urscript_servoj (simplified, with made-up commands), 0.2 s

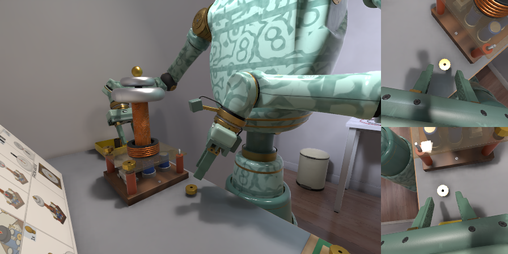R joints 15 45 -21 92 105 -101 -54, 383 -303 851, -6 46 -88, 99 15 0, 44. L joints 32 34 -75 119 43 -81 56, 336 46 851, 34 -33 -88, -71 -70 -1, 44. Torso joints 406. Base. Camera 589 339 1046, -59 -77 -23, -79 61 -2
right: servoj([0.2602, 0.7924, -0.3583, 1.6038, 1.8376, -1.7665, -0.9366])
right: rq_move(152)
left: servoj([0.5535, 0.5895, -1.3059, 2.0694, 0.7445, -1.4132, 0.9813])
left: rq_move(152)
set_torso([0.406])
set_base([0.000, 0.000, 0.0000])

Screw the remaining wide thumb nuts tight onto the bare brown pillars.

right: servoj([0.2356, 0.8004, -0.3462, 1.6041, 1.8326, -1.7492, -0.9496])
left: servoj([0.5228, 0.5930, -1.3010, 2.0797, 0.7156, -1.4320, 1.0321])
set_base([0.000, 0.000, -0.0005])
